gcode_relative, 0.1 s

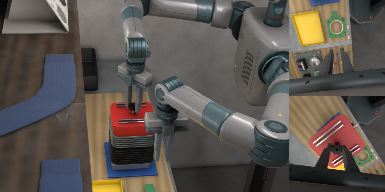R 541 -2 289, 0 0 -100, -69 73 0, 34. L 496 337 340, 0 0 -100, -100 0 0, 22. Base. Camera 796 1455 1394, -16 -80 -58, -99 15 6

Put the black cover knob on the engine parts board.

T1 G91 G1 X-4.0 Y-13.1 Z5.0 A0.0 B0.0 C0.0 S24.7
